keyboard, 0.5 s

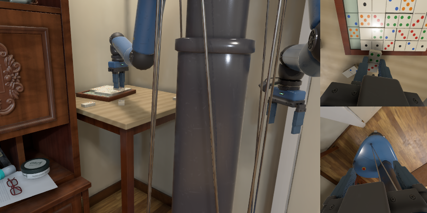R 415 264 772, 0 100 0, 36 0 -93, 94. L -205 228 1231, 1 100 0, 61 -1 80, 28. Base. Camera 1078, 1 26 96, 100 -2 0

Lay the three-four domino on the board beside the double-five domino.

L> a124 f3 w44 q8 x6
